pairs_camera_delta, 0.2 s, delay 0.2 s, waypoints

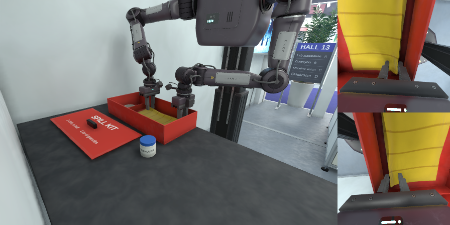R -104 -31 906, -3 92 38, -70 26 -67, 25. L 63 36 758, -3 92 38, 70 -26 67, 25. Base. Camera 354, 3 -92 -38

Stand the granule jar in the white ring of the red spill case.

R: position x=+1 y=-46 z=-19 rotation rx=-0.2 ry=-0.1 rz=+0.1 | L: position x=+1 y=-46 z=-19 | base forward=+0 left=+1 turn_left=+0.0
